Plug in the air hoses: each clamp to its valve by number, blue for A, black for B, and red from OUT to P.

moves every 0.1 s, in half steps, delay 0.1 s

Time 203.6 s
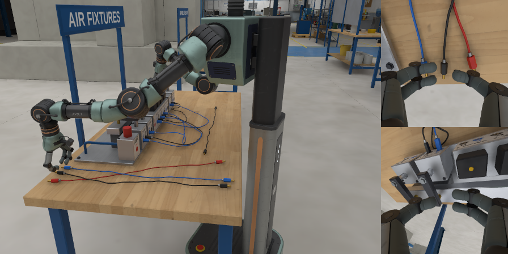C522 R455604684483592536463528412023t500479630i512519631m488520631e523594631 L374644504503599510468510406023t500521630i512480631m488480630e452577495

L502530502
L502518500498500502500
L502508500
hold
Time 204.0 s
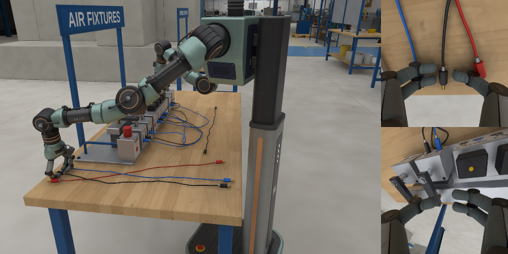C522 R455604684483592536463528412023t500479630i512519631m488520631e523594631 L374652504504599509466510406023t500521630i512480631m488480630e450576499

hold
hold
Lm500501501
Lt500496500i500504500m500504501
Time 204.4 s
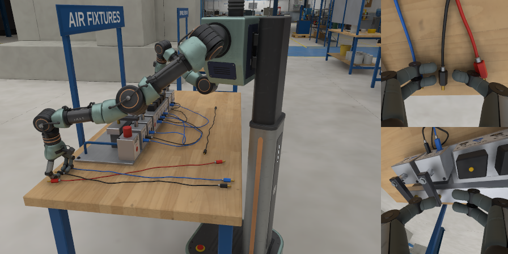C522 R455604684483592536463528412023t500479630i512519631m488520631e523594631 L374652504503599510466510406023t500520630i512480631m488480630e450576499

Lt500495500i500505500
Li500505500m500505500
Lt500497500i500505500m500505500
Lt500497500i500505500m500505500
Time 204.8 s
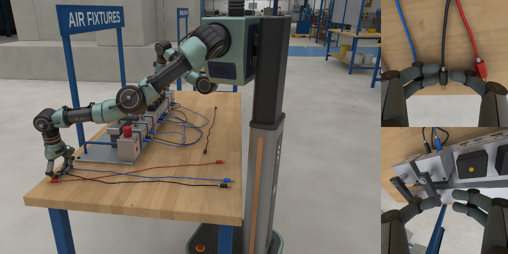C522 R455604684483592536463528412023t500479630i512519631m488520631e523594631 L374652504503599510466510406015t500516630i512485631m488484631e450576499

Li500505500m500505500
Lt500497500i500505500m500504501
Lt500501500i500501500m500499501
Lt500498498i500502498m500501499
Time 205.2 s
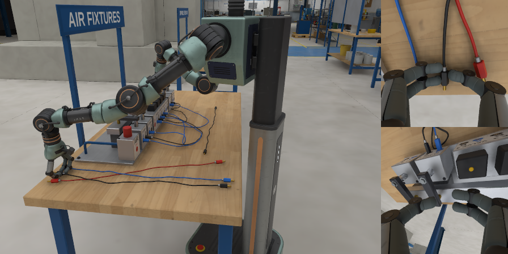C522 R455604684483592536463528412023t500479630i512519631m488520631e523594631 L374652504503599510466510406008t500514630i512489631m488488630e450576499

Lt500496498i500503498m500502499
Lt500496498
hold
hold
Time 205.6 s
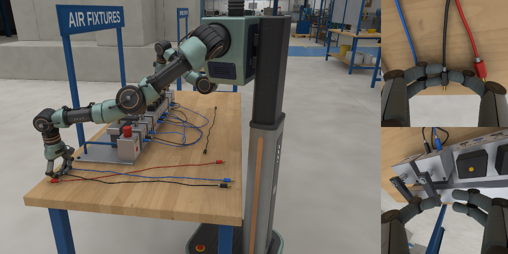C522 R455604684483592536463528412023t500479630i512519631m488520631e523594631 L374652504503599510466510406008t500514629i512490630m488488630e450576499

L506496502
L506486500
L508468498
L508446498m500503499
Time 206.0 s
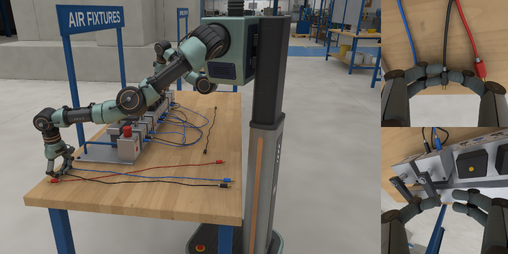C522 R455604684483592536463528412023t500479630i512519631m488520631e523594631 L374651504503600509466510406007t500513629i512490630m488488630e451577498

L516430497t500497498i500503499m500504498
L520422497t500496498
L524416495t500495498i500504499m500505498
L524414495m500505497
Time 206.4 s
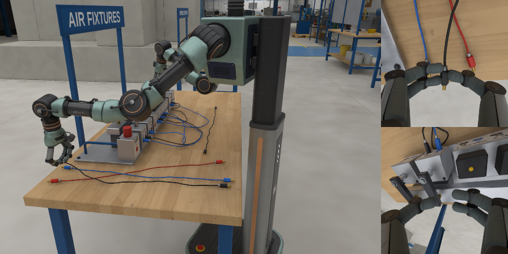C522 R455604684483592536463528412023t500479630i512519631m488520631e523594631 L377637504503600509466509406007t500513629i512491630m488488630e454579491

L524410495t500494497i500505498m500506497
L522416497t500493496m500507496
L518434497
L514454500t500492496i500506497m500508496
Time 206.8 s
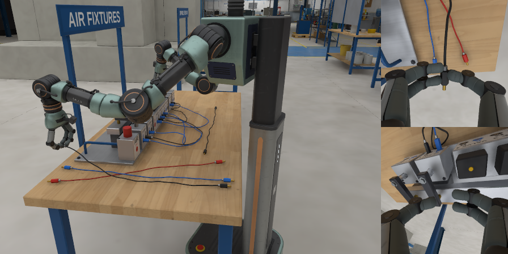C522 R455604684483592536463528412023t500479630i512519631m488520631e523594631 L381619503503600509466509406006t500513629i512491631m488489630e456576483

L508476500
hold
Lt500491494i500507496m500509495
hold
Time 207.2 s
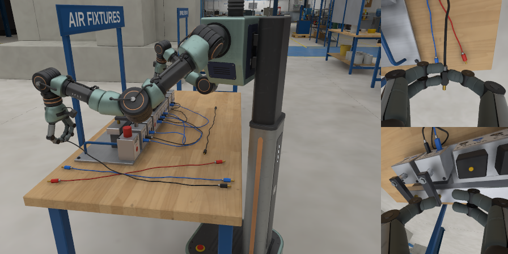C522 R455604684483592536463528412023t500479630i512519631m488520631e523594631 L382615502503600509466510406006t500513630i512491631m488489631e456575481

Lt500489494i500508496m500510495
B499497502
Lt500489493i500509495m500511494 B498491507
B496482513
Lt500488492i500510494m500512493 B494472519
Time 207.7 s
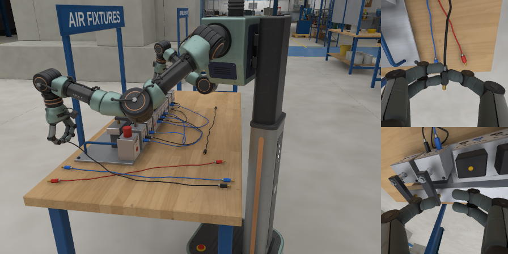C522 R454604684483592536464528411023t500479630i512519631m488520631e524594631 L384616502503599509468510406006t500513630i512491631m488489631e458575481

B492463525
Lt500487491i500511494m500513492 B491456530
B490449535
B490443540
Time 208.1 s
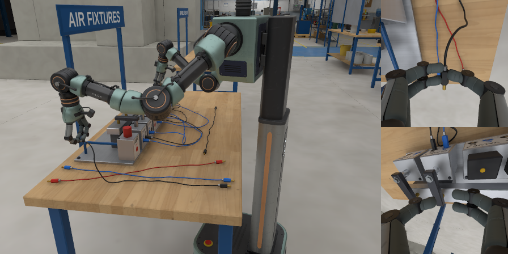C522 R456604689480592535471528409023t500479630i512519631m488520631e528594641 L399615502503600509475510404006t500513630i512491631m488489631e472575486

Lt500485490i500512493m500514491 B489437544
B488434547
B487432548
Lt500484489i500513492m500515490 B487428551
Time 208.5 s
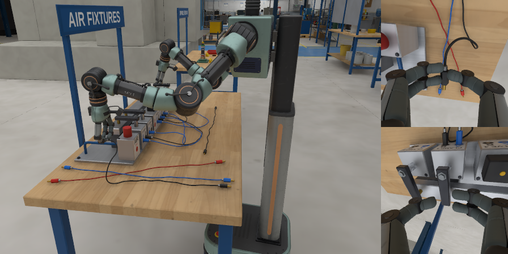C522 R456604696476592532483528406023t500479630i512519631m488520631e534594656 L424615503501600510487510401006t500513630i512491631m488489631e497575496

B487429549
B487427551
Lt500483487i500514491m500516489 B487430549
B488432547
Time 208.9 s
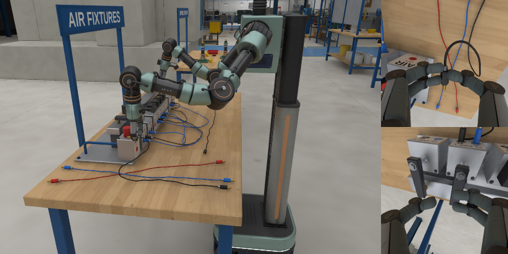C522 R456604704471592528497528404023t500479630i512519631m488520631e538594676 L452615508500600510502510400006t500513630i512491631m488489631e525575512

B488437544
Lt500482486m500517488 B489442541
B490447538
Lt500481485i500515490 B491454532
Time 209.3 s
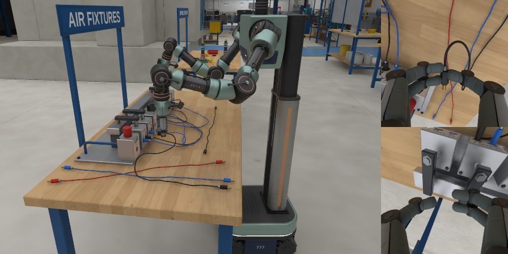C522 R454604711468592524509528404023t500479630i512519631m488520631e539594694 L475615517499600510514510402006t500513630i512491631m488489631e548575530

Li500516490m500518487 B492462527
B494470521
Lt500480484m500519486 B496479515
B497488509
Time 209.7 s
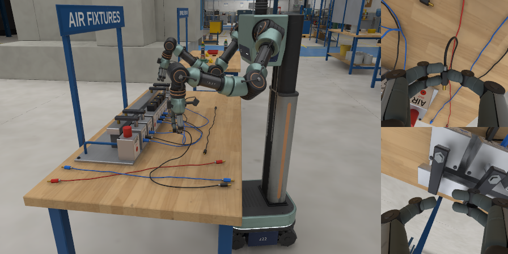C522 R453604715466592521516528405023t500479630i512519631m488520631e539594705 L488615523498600509522510403005t500513630i512491631m488489631e561575543

Lt500479483i500517489
hold
Lt500478483m500520486
hold
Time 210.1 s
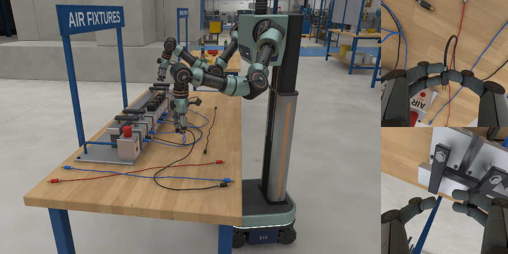C522 R453604715466592521517528406023t500479630i512519631m488520631e539594707 L490616523498600510523510403005t500512630i512492631m488489631e564575545

Lt500478482i500518488m500521485
hold
Lt500477480m500521484
hold
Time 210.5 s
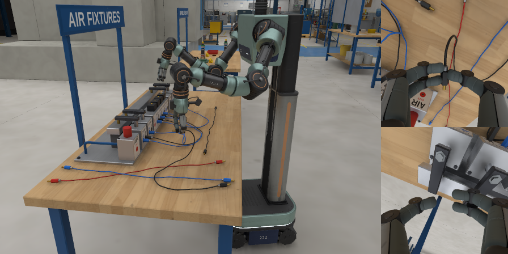C522 R453604715466592521517528405023t500479630i512519631m488520631e539594707 L490615523498600509523510403005t500512630i512492631m488489631e564575545

Lt500476480i500519487m500522484
hold
Lt500476478i500520486m500522483
L502496506
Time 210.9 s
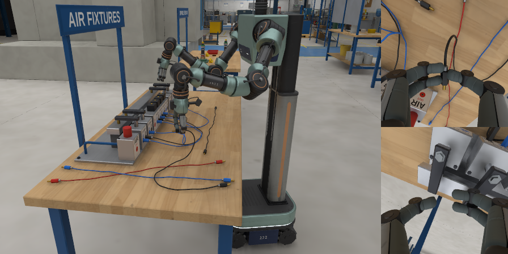C522 R453604715466592521517528406023t500479630i512519631m488520631e539594707 L490615523498600510523510403005t500512630i512492631m488489631e564575545

L499498518496502504500
L493498536490506508500
L488498560484510513500
L483498581481512515500
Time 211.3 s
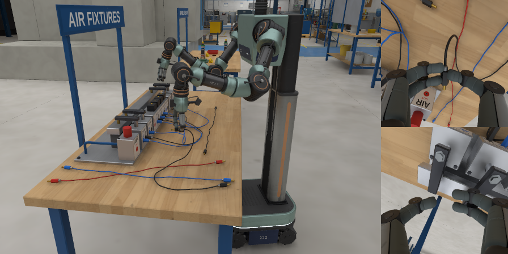C522 R453604715466592521517528406023t500479630i512519631m488520631e539594707 L488616528494600505520506402005t500512630i512492631m488489630e566577546

L479500595479516515500
L475500597480518513500
L473500597482518509500
L472500599484518507500
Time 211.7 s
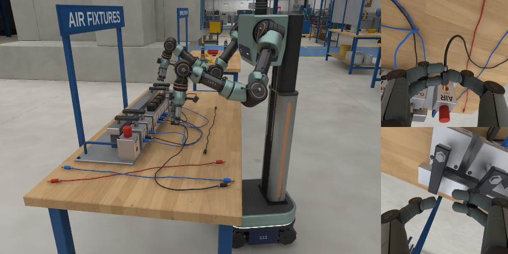C522 R453604715466592521517528406023t500479630i512519631m488520631e539594707 L483616546484598492508493401005t500512630i512492631m488489630e567587555

L471498595484518505500
L473498597484516503500
L473498597484516501500
L473500595486516497500
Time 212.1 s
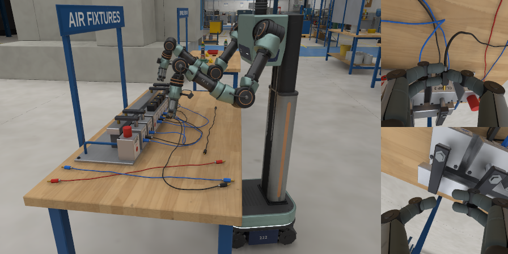C522 R453604715466592521517528406023t500479630i512519631m488520631e539594707 L477616566480597483496482402005t500512630i512492631m488489630e559597577

L473506589486514495500
L475516581488510490500
L476538561492506486500
L479558541497502482500
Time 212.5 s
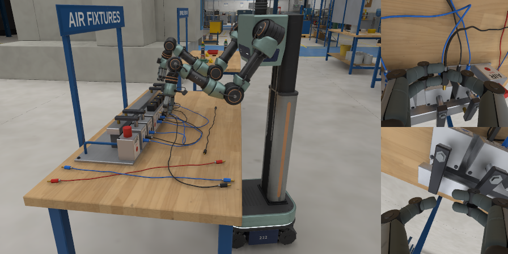C522 R453604715466592521517528405023t500479630i512519631m488520631e539594707 L471619584484596476486474405005t500512630i512492631m488489630e552598601

L483572519501498482500
L484574507502496486500
L486566500502498492500
L488550500
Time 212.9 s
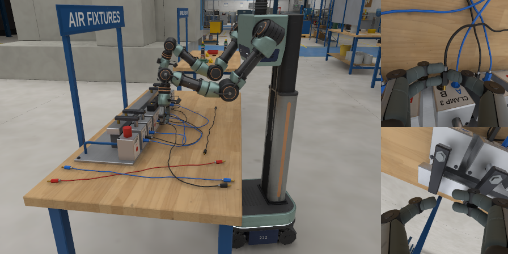C522 R453604715466592521517528405023t500479630i512519631m488520631e539594707 L467634588496597476484475404005t500512630i512492631m488489630e547595607

L492530500500500500500
L498518502
L500506502i500519487
hold
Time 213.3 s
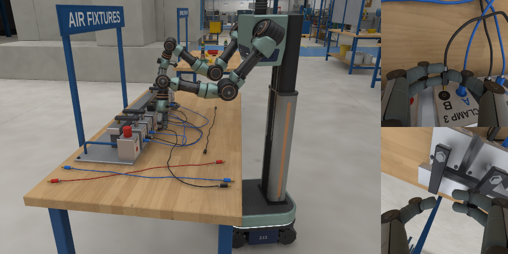C522 R453604715466592521517528405023t500479630i512519631m488520631e539594707 L465641588496597476484476404005t500512630i512492631m488489630e546594606

hold
hold
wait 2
L502498498
hold
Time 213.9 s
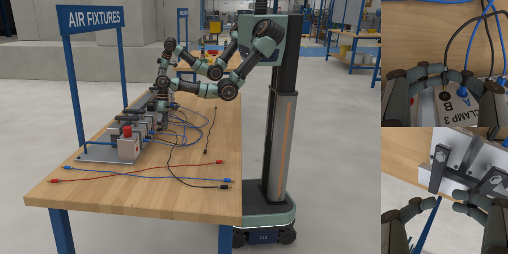C522 R453604715466592521517528405023t500479630i512519631m488520631e539594707 L465641588496597476484476404005t500512630i512492631m488489630e546594606

hold
hold
L500496500
L496496500
L490498502
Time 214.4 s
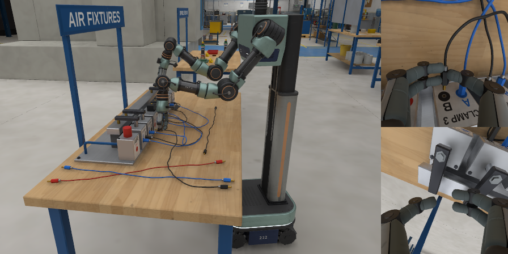C522 R453604715466592521517528405023t500479630i512519631m488520631e539594707 L465641588496597476484476404005t500512630i512492631m488489630e546594606

L486498502
L482498503
L482498503
L482498505
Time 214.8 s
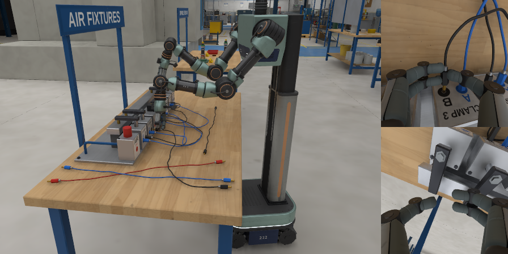C522 R453604715466592521517528405023t500479630i512519631m488520631e539594707 L462641588496597476484476404005t500512630i512492631m488489630e543592606

L482496505
L476494505
L468494505
L464494505
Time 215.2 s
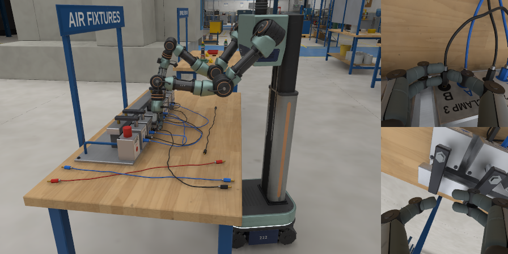C522 R453604715466592521517528405023t500479630i512519631m488520631e539594707 L459641588497597476484476404005t500512630i512492631m488489630e540589606

L460492507i500521485m500521486
L460492507
L458492507
L458492505
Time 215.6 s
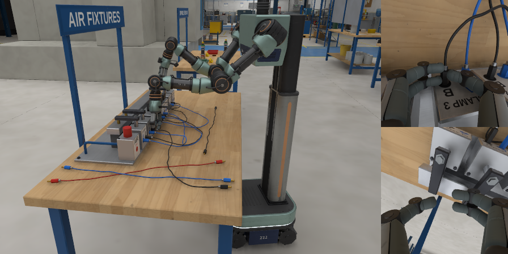C522 R454603715466592521517528406023t500479630i512519631m488520631e539594707 L457641589498597476483476404005t500512630i512492631m488489630e536585606

hold
hold
hold
L472492505
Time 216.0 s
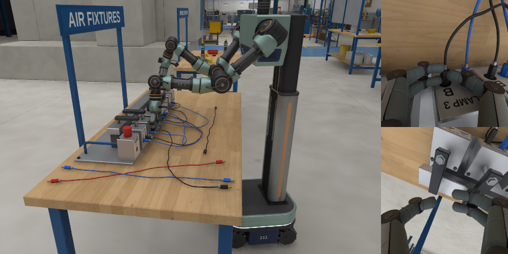C522 R454603715466591521517528406023t500479630i512519631m488520631e539594707 L457641589497597476483476404005t500512630i512492631m488489630e536585606

L484494503
L496494502
L506496500
L506496502
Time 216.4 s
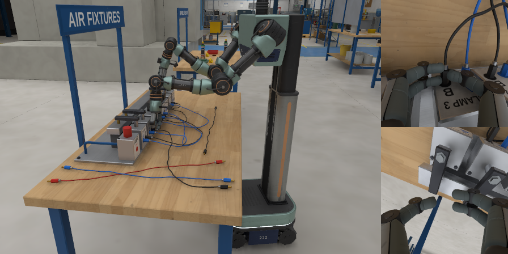C522 R453604715466592521517528405023t500479630i512519631m488520631e539594708 L457641589496597476483476404005t500512630i512492631m488489630e538588606

L506496502
hold
L504496502500500500500
hold
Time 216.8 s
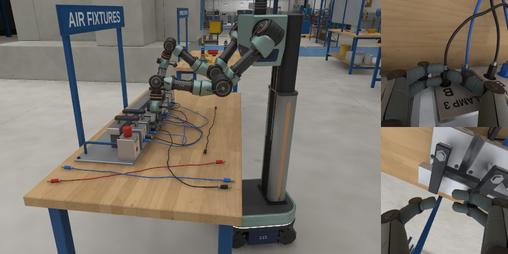C522 R452604715466592521517528405023t500479630i512519631m488520631e539594708 L457641589496597476483476404005t500512630i512492631m488489631e539589606

hold
Lt500480484i500516489m500517489
Lt500493495i500506497m500506497
Lt500501500i500499500m500499500
Lt500502500i500498500m500498500
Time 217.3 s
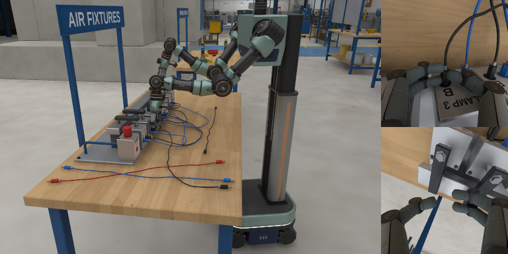C522 R453604715466592521517528405023t500479630i512519631m488520631e539594707 L457641589495597476483476404005t500512630i512492631m488489631e540589606

Lt500503500i500496500m500496500
Lt500504500i500495500m500495500
Lt500509500i500490500m500492500
Lt500507499m500495500
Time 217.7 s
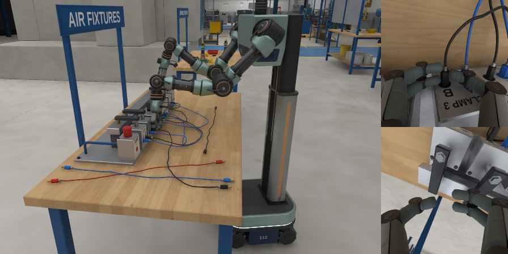C522 R453604715466592521517528405023t500479630i512519631m488520631e539594707 L458640589496597476483476404011t500515630i512489631m488486631e540589606

Lt500504499i500494500
Lt500500499
hold
hold
hold
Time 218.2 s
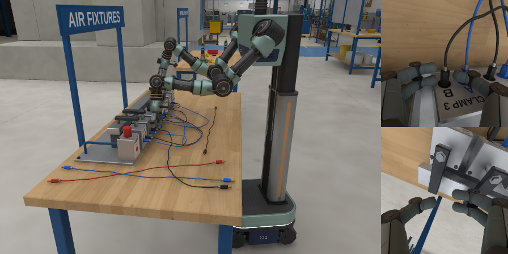C522 R453604715466592521517528405023t500479630i512519631m488520631e539594707 L457641589496597476483476404023t500521629i512481631m488481631e540589606

hold
L500498500
hold
L500494502
L502486504
L504474506
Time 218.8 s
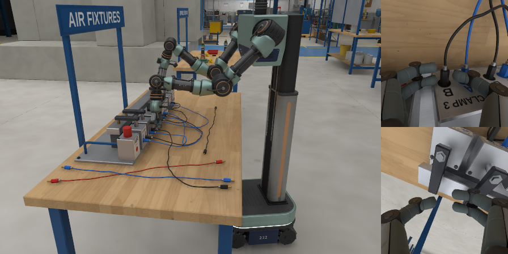C522 R453604715466592521517528405023t500479630i512519631m488520631e539594707 L457640589496597476483476404023t500521629i512481631m488481631e539589606

L510460508
L516450505500498500500
L526448495502492502500
L533456479502484504500
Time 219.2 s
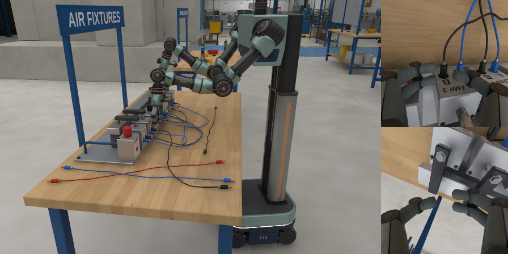C522 R453604715466592521517528405023t500479630i512519631m488520631e539594707 L459632590496597476485476404023t500521629i512481631m488481631e540589607

L541474459504470506500
L542488444504458508500
L542498434506450510500
L542502432506448510500
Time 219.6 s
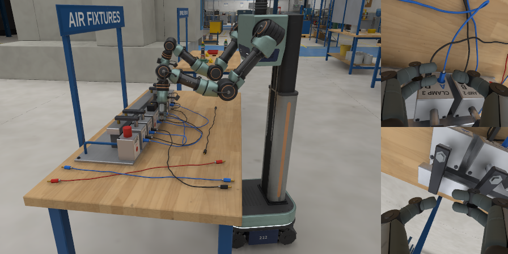C522 R453604715466592521517528405023t500479630i512519631m488520631e539594707 L467627581496597478508478403023t500521629i512480631m488481631e545593602

L542502430506446510500
L542502432506446510500
L542502432506444510500
L542502430506444510500
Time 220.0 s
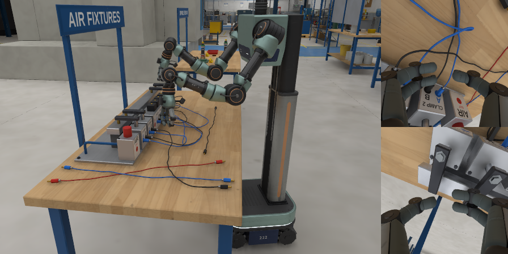C522 R453604715466592521517528405023t500479630i512519631m488520631e539594707 L475628567497598481547485413023t500521629i512480631m488481631e552596588

L542504432506444510500
L542504432506444508500
L542502432506444508500
L542502432506444508500
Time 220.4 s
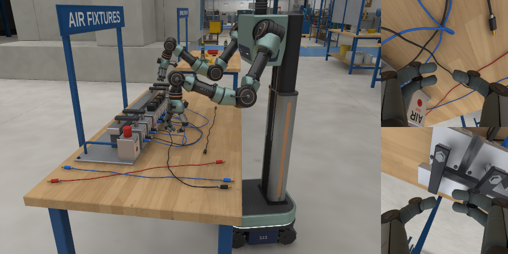C522 R453604715466592521517528405023t500479630i512519631m488520631e539594707 L484629552497599484578492438023t500521629i512480631m488481631e560595573

L542502432504444508500
L542502432504444508500
L542502432506444508500
L542502432506444506500
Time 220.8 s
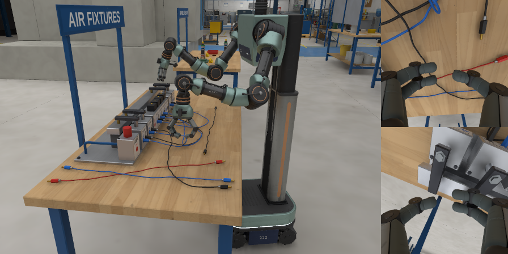C522 R453604715466592521517528405023t500479630i512519631m488520631e539594707 L492630538497599487597499474023t500521629i512480631m488481631e570591558

L542502432506444506500
L542502434504444506500
L542502432504444506500
L542502432506444504500
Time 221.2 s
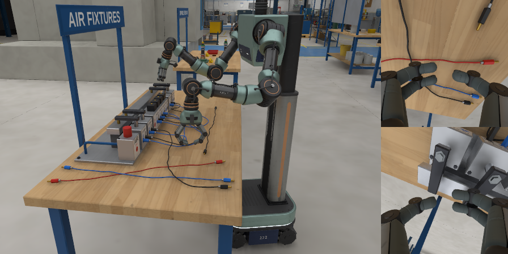C522 R453604715466592521517528405023t500479630i512519631m488520631e539594707 L501631524498599490599503514023t500521629i512480631m488481631e579583546

L542502432506444504500
L542502434504444504500
L542500434504444504500
L542500434504444504500
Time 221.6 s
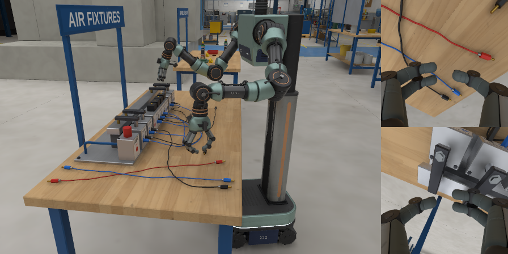C522 R453604715466592521517528405023t500479630i512519631m488520631e539594707 L509632509499600494585504553023t500521629i512480631m488481631e585574538

L542502434504446502500
L542502434504446502500
L544502432504444502500
L544502432504444502500
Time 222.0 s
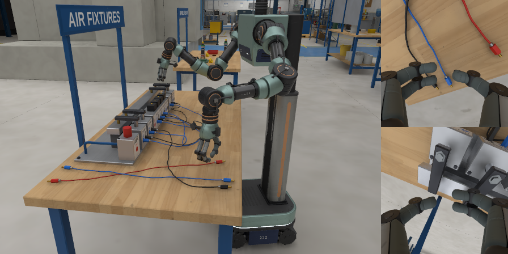C522 R453604715466592521517528405023t500479630i512519631m488520631e539594708 L517633495499600497558503582023t500521629i512480631m488481631e589567533

L540502437504448500500
L538500443504450500500
L528500457502462500500
L519498471500476500500
